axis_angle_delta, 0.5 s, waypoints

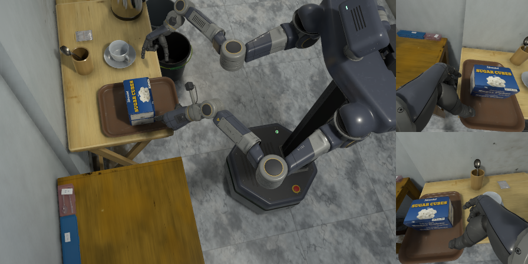R 638 -335 175, 14 61 -78, 93 -35 -11, 59, tips 15 -4 124, 15 98 125, 6 43 74, -10 40 66, -21 39 60. L 637 -69 176, 14 -61 -78, -93 -35 11, 59, tips 15 4 124, 15 -97 125, 6 -44 74, -10 -40 66, -21 -39 59. Camera 787 602 1487, -17 -39 -90, -97 22 9

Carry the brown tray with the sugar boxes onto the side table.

right position: 0.3 0.2 -11.4; gripper: 5.9; thumb: 0.0 0.0 0.0; index: 0.0 -0.1 0.0; middle: 0.0 0.0 0.0; ring: 0.0 0.0 0.0; little: 0.0 0.0 0.0
left position: 0.3 0.1 -11.5; rotation: -0.39 0.92 0.02 0.5; gripper: 6.0; thumb: 0.0 0.1 0.0; index: 0.0 -0.1 0.0; middle: 0.0 0.0 0.0; ring: 0.0 0.0 0.0; little: 0.0 0.0 0.0
